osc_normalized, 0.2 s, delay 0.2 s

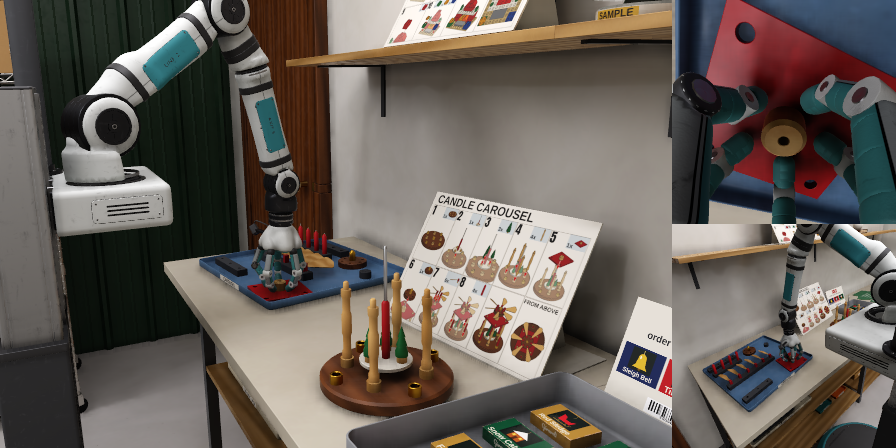R 448 140 31, -5 4 -100, 86 -51 -6, 48, tips 0 -32 146, 30 -9 147, 19 26 146, -19 26 147, -31 -10 147. Base. Camera -14 -1262 506, 39 89 -22, 91 -41 -2

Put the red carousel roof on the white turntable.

[0.000, 0.000, 0.000, 0.000, 0.000, 0.000, 0.58, 0.000, 0.021, 0.000, -0.018, 0.005, 0.001, -0.008, -0.013, 0.000, 0.014, -0.025, 0.001, 0.023, 0.011, 0.001, 0.000, 0.000, 0.000]
